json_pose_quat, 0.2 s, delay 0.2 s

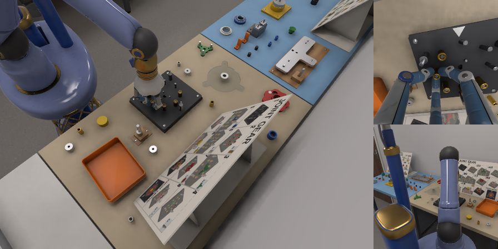R 404 298 895, -1 -2 -100, 45 89 -2, 10, tips 0 -12 145, 12 7 145, -11 7 146. Base. Camera 810 145 1517, -38 29 -88, 56 83 3
{"arm": {"position": [0.404, 0.298, 0.895], "rotation": [0.005, -0.230, -0.973, 0.010], "gripper": 0.010, "thumb": [0.000, -0.012, 0.145], "index": [0.012, 0.007, 0.145], "middle": [-0.011, 0.007, 0.146]}, "base": [0.000, 0.000, 0.000]}

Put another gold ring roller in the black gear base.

{"arm": {"position": [0.404, 0.298, 0.894], "gripper": 0.017, "thumb": [0.000, -0.015, 0.146], "index": [0.016, 0.009, 0.146], "middle": [-0.015, 0.009, 0.146]}}
